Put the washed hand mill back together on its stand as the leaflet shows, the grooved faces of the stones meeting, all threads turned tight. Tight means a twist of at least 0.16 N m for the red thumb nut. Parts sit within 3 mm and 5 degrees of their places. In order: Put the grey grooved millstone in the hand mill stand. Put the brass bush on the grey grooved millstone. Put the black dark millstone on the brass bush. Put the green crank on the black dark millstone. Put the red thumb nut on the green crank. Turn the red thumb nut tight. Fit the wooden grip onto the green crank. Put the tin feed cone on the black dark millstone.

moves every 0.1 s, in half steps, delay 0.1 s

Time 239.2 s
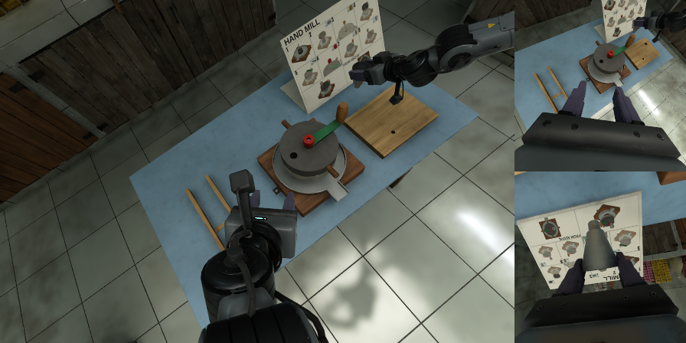C564 R547659406452559565420500440057e651583360 L487606286508573567599501487049e515553170

R423438442500476500500e477486503
R425440442500476500500e475490502
R425442442500478500500e466488501
R425440442500478500500
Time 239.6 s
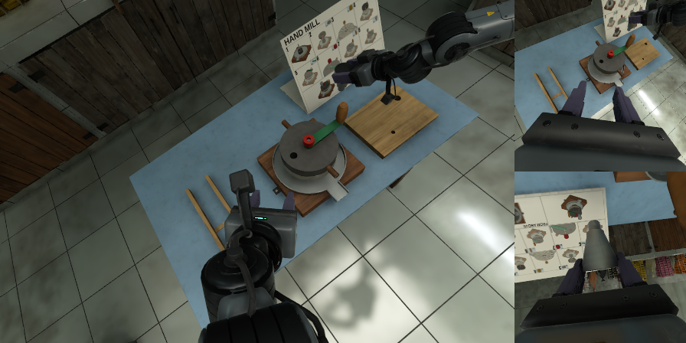C564 R532648395442559557430500428057e645580360 L487606286508573567599501487049e515553170

R423444438500478500500
R426450433498478501500
R429462425498478501500
R432478417500480500500e448492493
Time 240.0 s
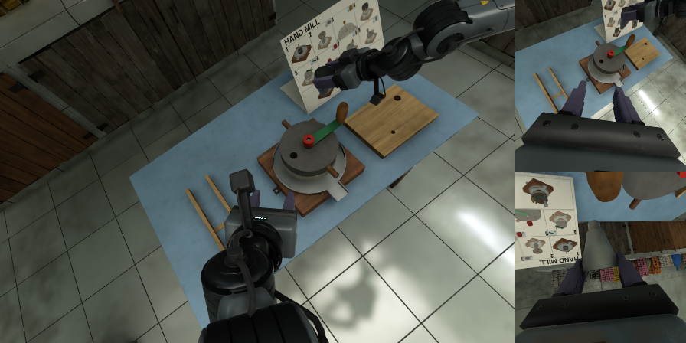C564 R516636381433559546443500418057e635578359 L487606286508573567599501487049e515553170

R438498409500482500500e444496490
R445512406500482500500e448502489
R453526405500484500500
R460534406500488500500
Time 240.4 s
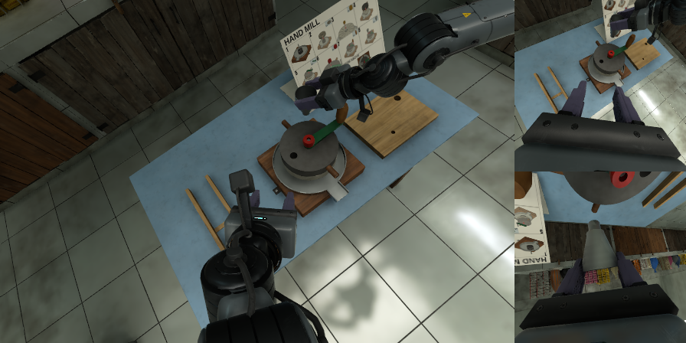C564 R502636361428559536455500411057e624579357 L487606286508573567599501487049e515553170

R465536413500492500500
R470536426e452516483
R481536454500498500500e466514486
R491536478e481514490
